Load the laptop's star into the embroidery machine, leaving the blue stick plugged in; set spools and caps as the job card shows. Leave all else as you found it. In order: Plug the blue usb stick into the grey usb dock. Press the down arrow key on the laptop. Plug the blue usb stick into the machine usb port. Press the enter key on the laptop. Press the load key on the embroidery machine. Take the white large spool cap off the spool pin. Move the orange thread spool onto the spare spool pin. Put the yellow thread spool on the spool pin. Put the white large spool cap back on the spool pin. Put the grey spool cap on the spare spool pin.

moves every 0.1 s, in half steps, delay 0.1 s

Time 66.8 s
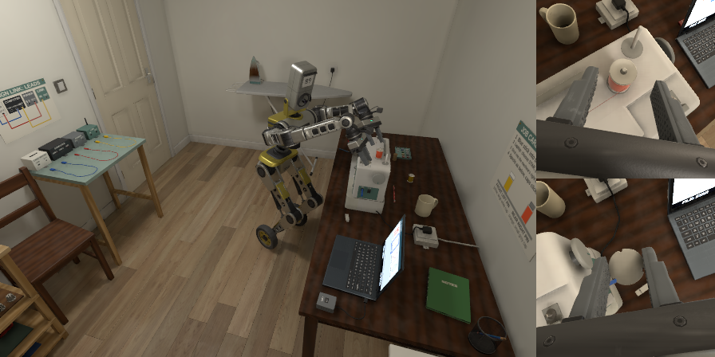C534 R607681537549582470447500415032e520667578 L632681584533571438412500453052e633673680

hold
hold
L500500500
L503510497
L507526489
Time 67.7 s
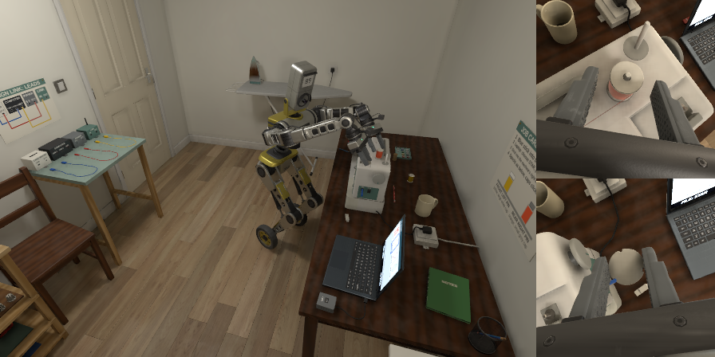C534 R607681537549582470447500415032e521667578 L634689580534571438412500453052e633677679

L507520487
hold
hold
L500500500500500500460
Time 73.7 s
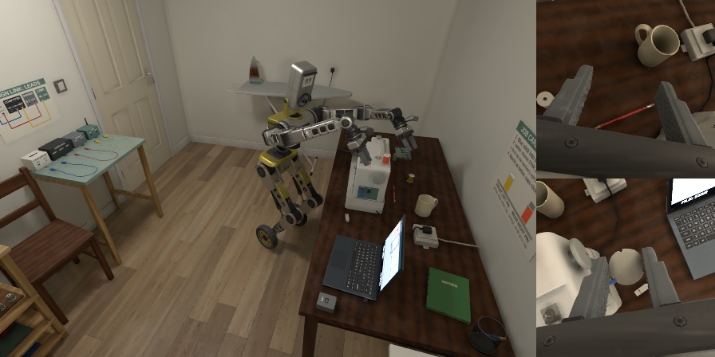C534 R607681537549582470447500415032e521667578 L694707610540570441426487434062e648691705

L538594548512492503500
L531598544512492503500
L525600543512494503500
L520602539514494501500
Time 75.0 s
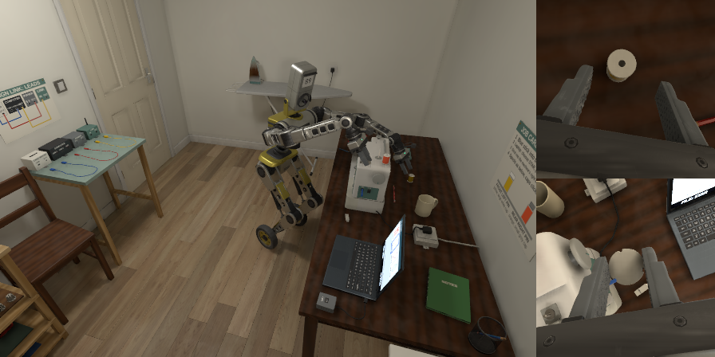C534 R607681537549582470447500415032e521667578 L706756630543582462434500425062e649708715

L530554484
L531562482
R500500498 L523546487
L512524492
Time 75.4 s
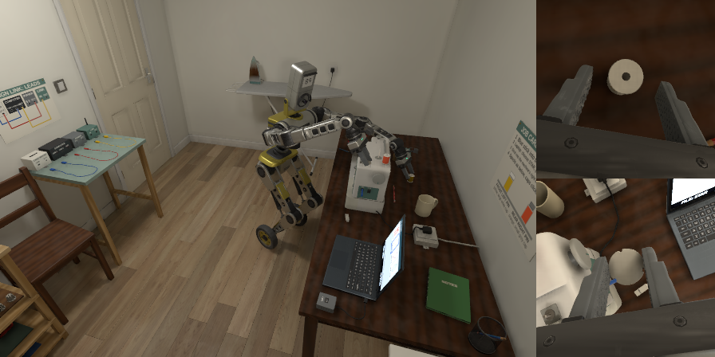C534 R608681537549582470447500415032e521667578 L711764628543582462434499425062e647712708

hold
hold
L502498500500500498460
L502500500500500500460
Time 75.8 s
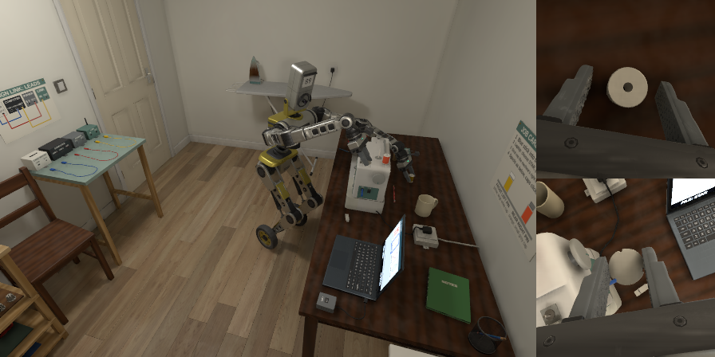C534 R608681537549582470447500415032e521667579 L712767627543582462434499425062e646713705

L500500500500500500460
L500500500500500500470
hold
hold
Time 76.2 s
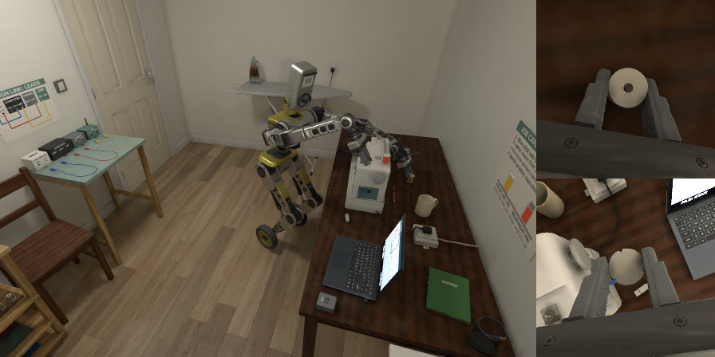C534 R608681537549582470447500415032e521667579 L712767627543582462434500425030e646713705

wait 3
L500466500
L498430498
L492404492499502504500
L482400481498504508500
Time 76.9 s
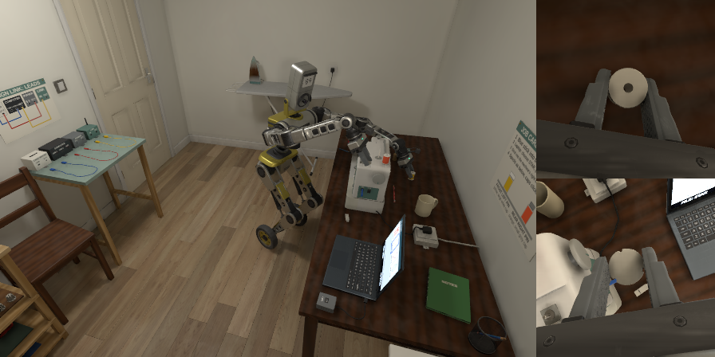C534 R608681537549582470447500415032e521667579 L713760626543582462434500425030e647710706

L474398470495508513500
L465402457492510517500
L457408453493512515500
L451410454495512511500
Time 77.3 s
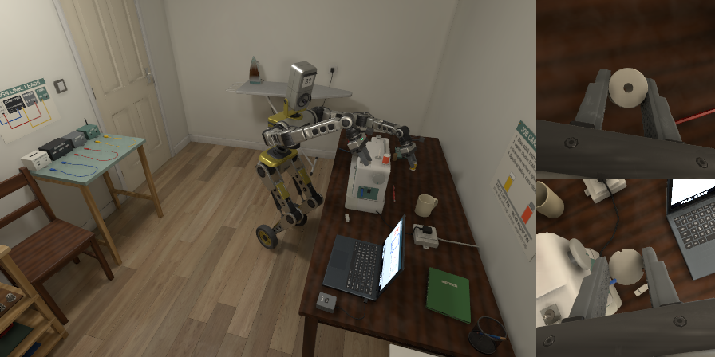C534 R608681537549582470447500415032e521667579 L708742622536583458431493428030e647701703

L445412455496512509500
L441416454498512508500
L438420455502514502500
L434422456504514499500
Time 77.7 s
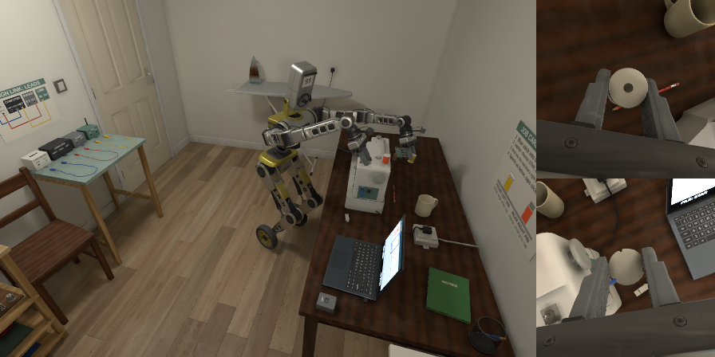C534 R608681537549582470447500415032e521667579 L696721611524584452425484435030e645693696

L430426457505514497500
L428430457507514497500
L425432459507514495500
L423434458508514494500
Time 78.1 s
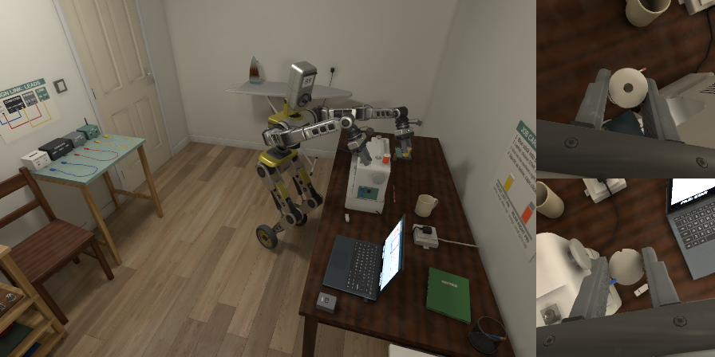C534 R608681537549582470447500415032e521667579 L681705602520586453419488443030e641684688

L421436458508514492500
L419438457506512491500
L418440457504510493500
L418444457501508494500
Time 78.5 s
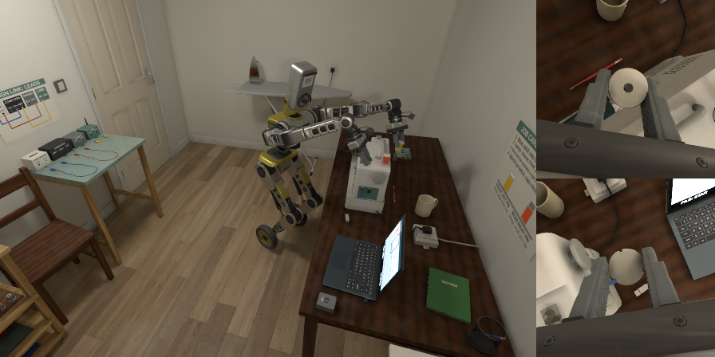C534 R608681537549582470447500415032e521667579 L664691593521587455413495451030e632674679

L414448456497506493500
L412452455494502492500
L415464458490498492500
L424478462487496493500
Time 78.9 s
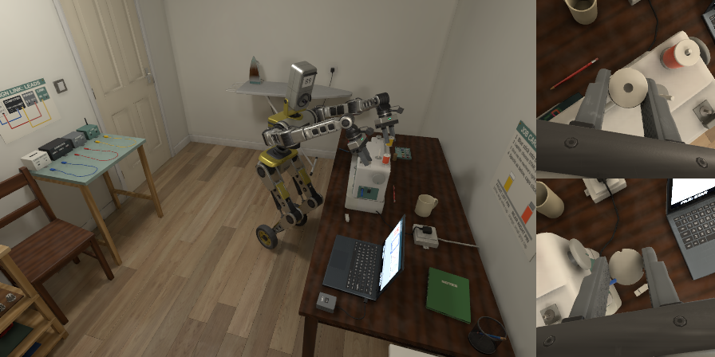C534 R608681537549582470447500415032e521667579 L646680584523585454411499454030e622667671

L452504477
L482522490
L498522498500500500500
hold
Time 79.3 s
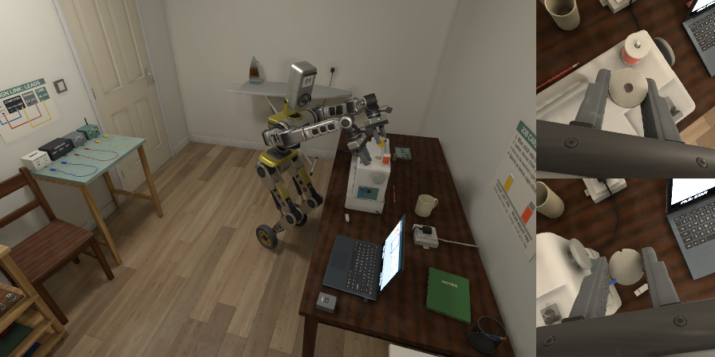C534 R607681537549582470447500415032e521667579 L635678578527582449412500453030e621667670

hold
hold
L502504500
L502508500
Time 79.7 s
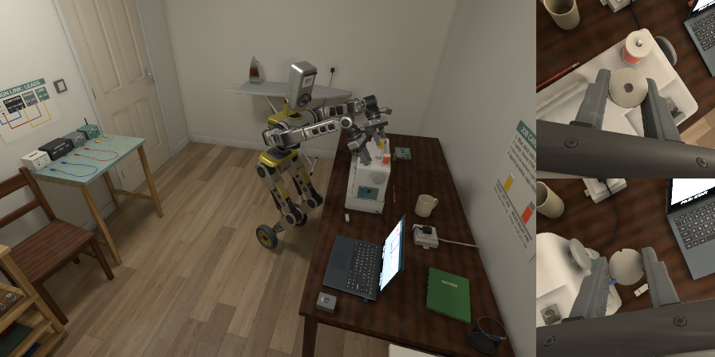C534 R608681537549582470447500415032e521667579 L635680578527582449412500453030e621668670

L502512500
L502512500
L500514500
L500520500
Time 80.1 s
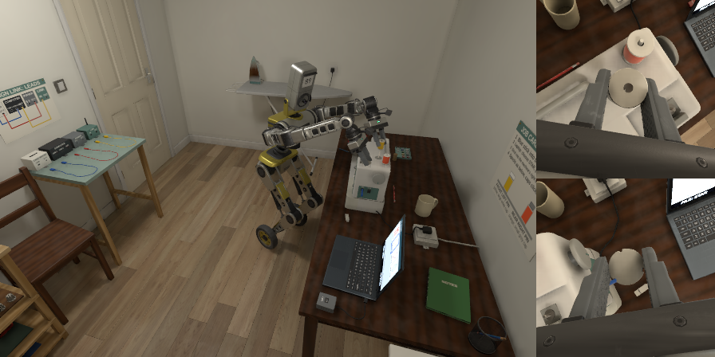C534 R607681537549582470447500415032e521667579 L635681578527581449412500453030e622669671

L500522498
hold
hold
L500512498
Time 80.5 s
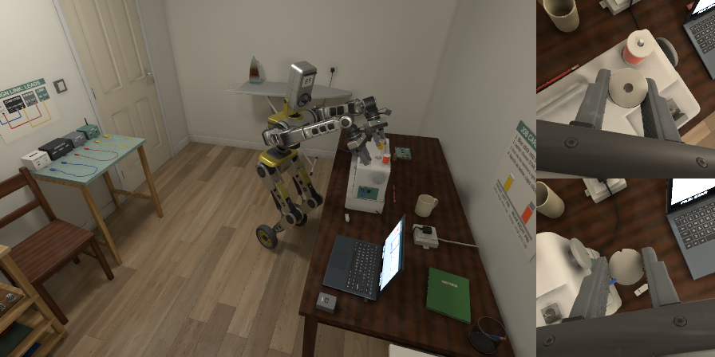C534 R607681537549582470447500415032e521667578 L635681578528580447412500453030e623669672

L500506498
L503504497
hold
L504504499
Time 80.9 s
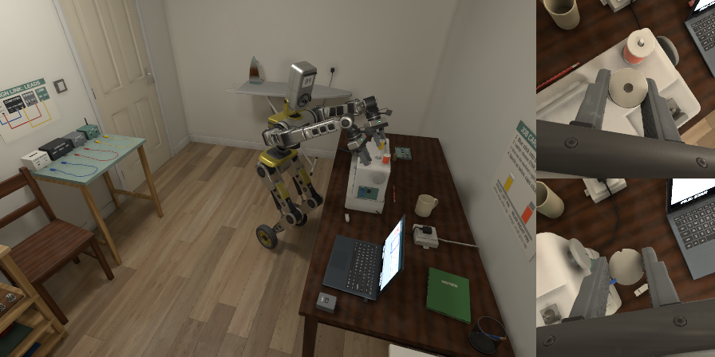C534 R607681537549582470447500415032e521667578 L636682578527582449412500453030e622669671

L503502503
L501500506
L499500506
L497500505
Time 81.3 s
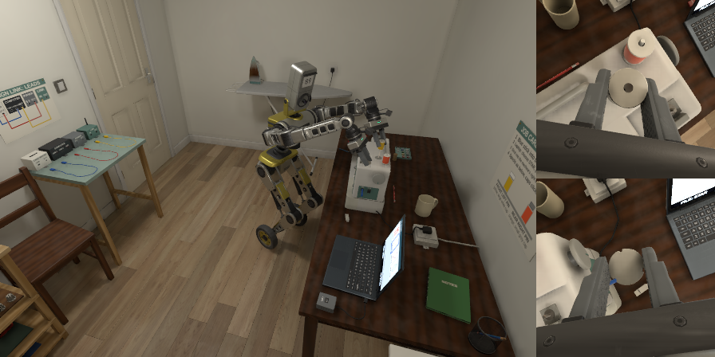C534 R608681537549582470447500415032e521667579 L636682578527582449412499453030e623669671

L493498503
L496498499
L497500495
L498502498
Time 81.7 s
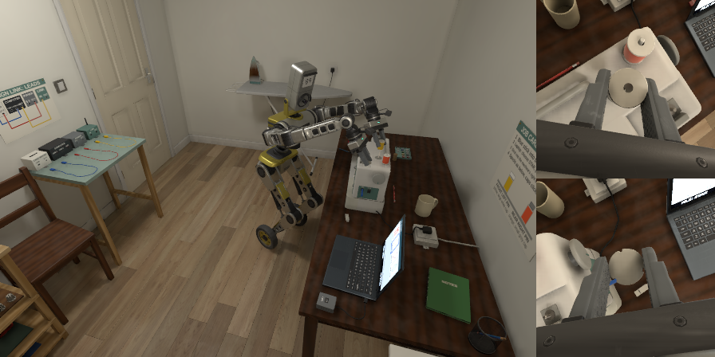C534 R608681537549582470447500415032e521667579 L635682578527582449412500452030e622669671

L502506502
L503510503
L502512500
hold
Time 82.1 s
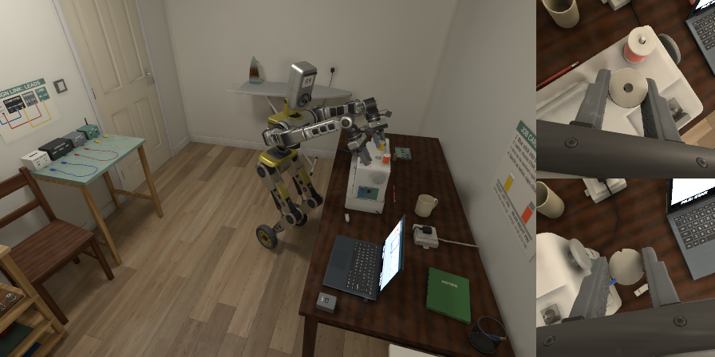C534 R608681537549582470447500415032e521667579 L636684578527582449412500453030e623670671

hold
hold
L500522502
L500546502
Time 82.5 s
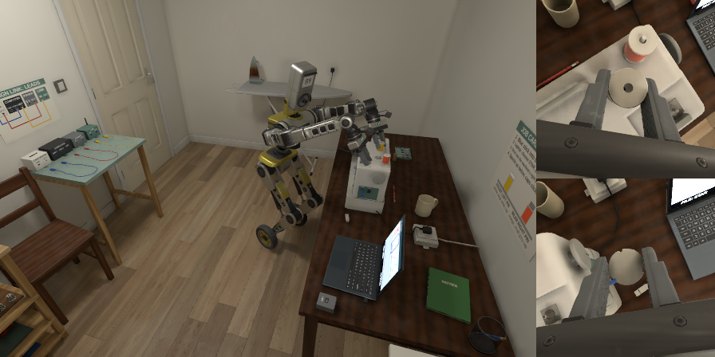C534 R608681537549582470447500415032e521667579 L635684578527582449412500453030e623670671

L502554500
L500542500500500500515
L500522500
L500508500
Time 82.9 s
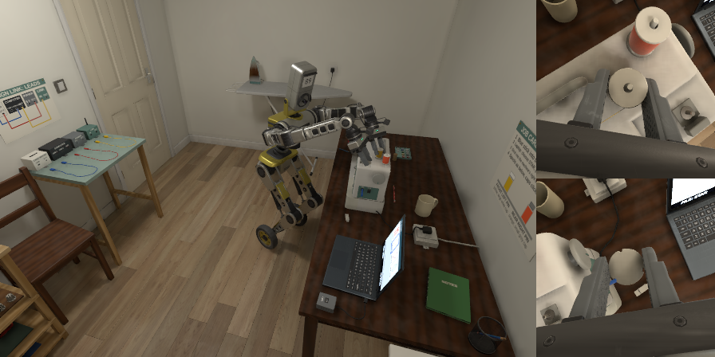C534 R608681537549582470447500415032e521667579 L636693578527582449412500453032e628675673

hold
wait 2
R503500505
R517498526
R534496551 L498494502
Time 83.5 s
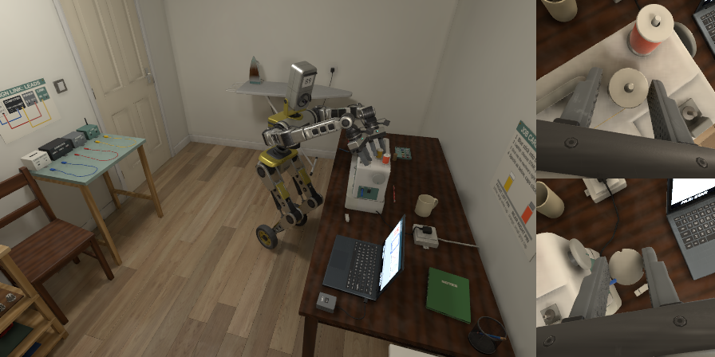C534 R608681537549582470447500415032e521667579 L636695578527582449412500453045e628676673

R549496573 L493470515
R557496585 L487442532500500500507
R558494589 L490432555
R558494589 L497438577498500500516
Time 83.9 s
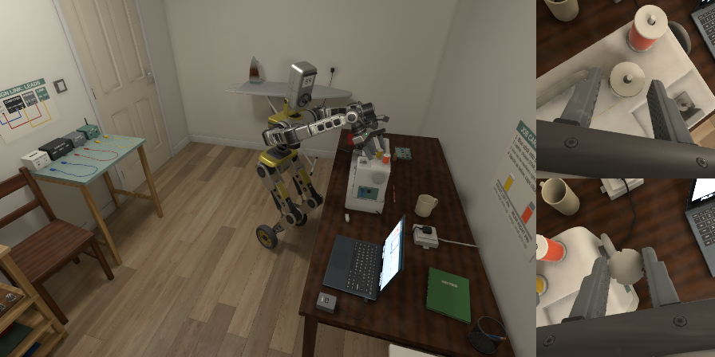C534 R617680551549582470447500415032e526665582 L634688581527582449412500453047e628672675

R560496587 L507454594496500499500
R558496587 L514466604497500497510
R554500580 L515474608497500497500
R544508567 L515476608498500498511
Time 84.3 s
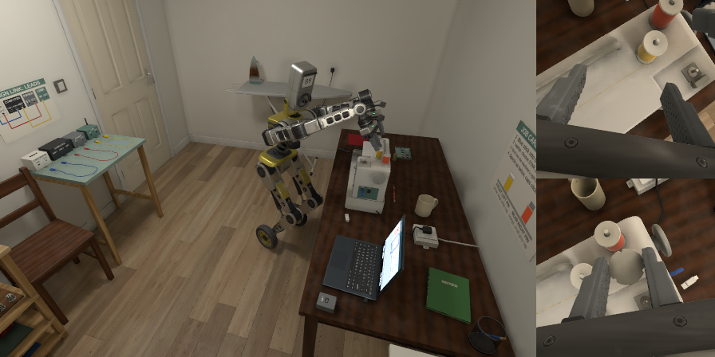C534 R629679569548582470447500415032e536663590 L635678600528580447412500453073e636669689

R528520541 L517478606498500500500
R509526514 L517476606496500499500
R500520500 L515476606
L515476604498500498500
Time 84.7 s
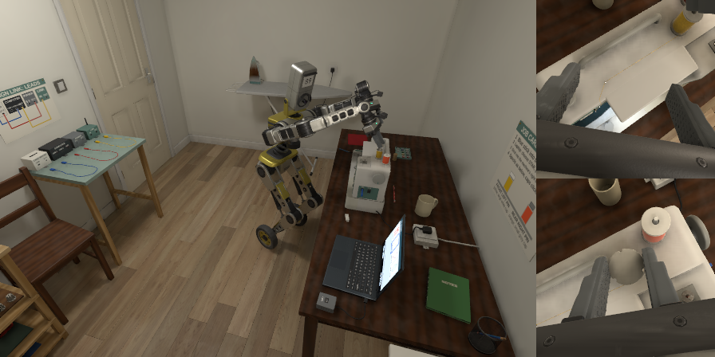C534 R636683579549582470447500415032e541663594 L638673623530578445412500453084e643671708

L515480589498500500500
L511486568498500500500
L504492536
hold
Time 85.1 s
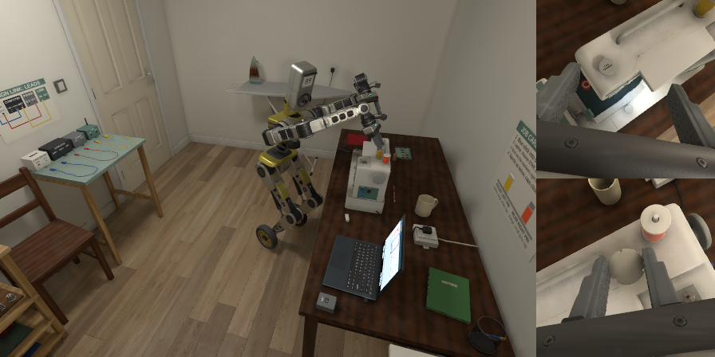C534 R636684579549582470447500415032e541664593 L641668641530576443412500453084e645673724

L500500500
hold
hold
hold
R502504500
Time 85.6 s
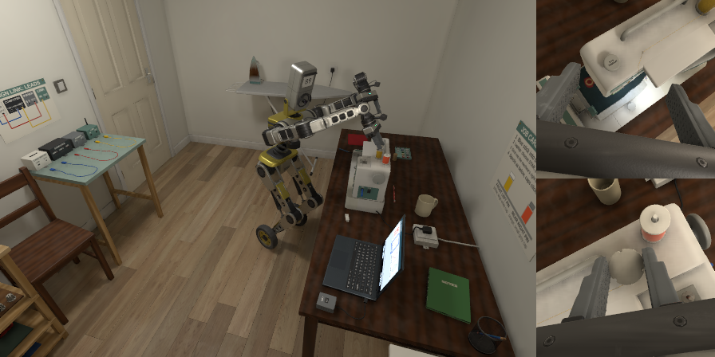C534 R636684579549582470447500415032e541664593 L641668643530577443412500453084e645673725

R504508499
R506508501
R503504503
R499502504
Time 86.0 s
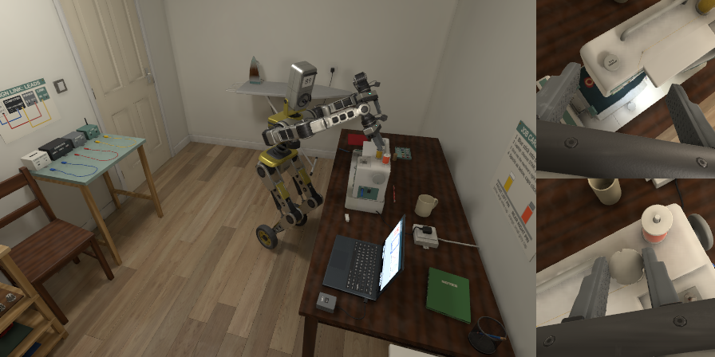C534 R636685579549582470447500415032e542664593 L641668643530577443412500453084e645673725

R497502503
R496504501
R496502499
R498500498
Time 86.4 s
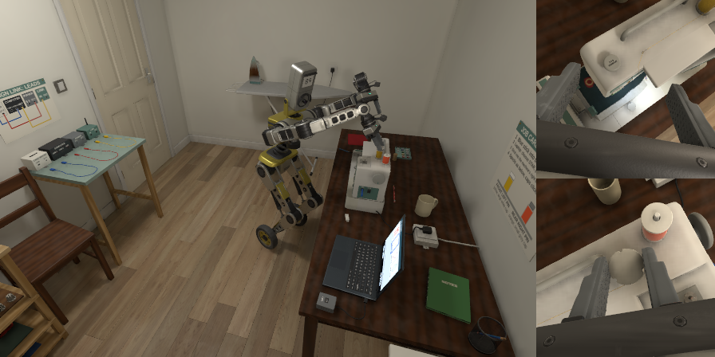C534 R636685579549582470447500415032e541664592 L641668643530577443412500453084e645673725

R501500496
R502498498
R502498500
hold
